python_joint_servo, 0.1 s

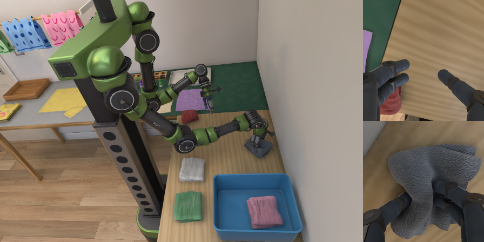R joints -22 23 71 19 -58 148, 616 24 31, 0 -1 -100, -67 -74 0, 23, tips 0 -21 146, 12 19 146, -12 19 147. L joints 24 -17 129 47 -108 103, 349 243 110, 3 -7 -100, 33 -94 7, 42, tips 0 30 145, 12 -29 147, -12 -29 147. Torso joints 662. Base. Camera 446 -897 1062, -18 73 -66, 98 9 -17
right.servo_j([-0.378, 0.395, 1.235, 0.335, -1.011, 2.590])
right.gripper.move(0.023)
right.move_thumb(0.000, -0.021, 0.146)
right.move_index(0.012, 0.019, 0.146)
right.move_middle(-0.012, 0.019, 0.147)
left.servo_j([0.411, -0.290, 2.248, 0.823, -1.890, 1.801])
left.gripper.move(0.042)
left.move_thumb(0.000, 0.030, 0.145)
left.move_index(0.012, -0.029, 0.147)
left.move_middle(-0.012, -0.029, 0.147)
torso.move(0.662)
base.move(0.000, 0.000, 0.000)

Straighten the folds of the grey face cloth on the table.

right.servo_j([-0.377, 0.394, 1.234, 0.337, -1.009, 2.589])
right.gripper.move(0.033)
right.move_thumb(0.000, -0.025, 0.146)
right.move_index(0.012, 0.024, 0.147)
right.move_middle(-0.012, 0.025, 0.147)
left.move_thumb(0.000, 0.031, 0.145)
